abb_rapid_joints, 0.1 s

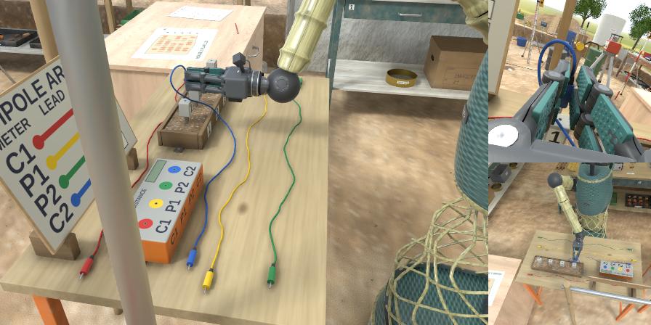R joints 130 -2 33 109 16 72 151, 866 100 172, 99 14 0, 14 -99 1, 12. Torso joints 520. Camera 435 1025 606, 25 -79 -56, -95 -30 0
MoveAbsJ [130.1,-2.4,32.8,109.1,15.7,71.6,150.7], vmax, fine, tool0;
g_MoveTo 11.7;
Set_torso [520.3];

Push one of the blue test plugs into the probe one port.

MoveAbsJ [129.0,-2.6,32.7,107.6,14.9,71.4,151.3], vmax, fine, tool0;
g_MoveTo 0.0;
